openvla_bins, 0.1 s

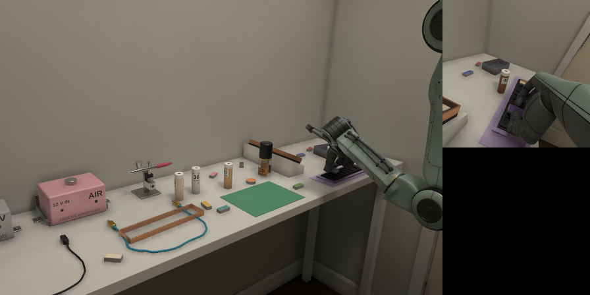R 402 78 1321, -12 77 63, 78 -32 54, 4, tips 22 39 129, 25 70 131, 8 54 76, -13 52 67. Base. Camera 1280, 3 -95 -31

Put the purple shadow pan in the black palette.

128 128 128 128 128 128 0 128 128 128 128 128 128 128 128 128 128 128 128 128 128 128
